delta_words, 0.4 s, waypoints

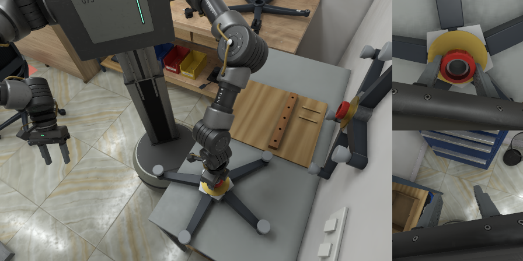R -534 710 363, 2 82 -57, -100 0 -3, 56. L 17 823 320, 0 100 0, 54 0 84, 54. Camera 884, -6 83 55, 100 7 0

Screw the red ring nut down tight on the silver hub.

R right 1 down 1 near 2 tipaway 0 L left 1 tipaway 0 close 12
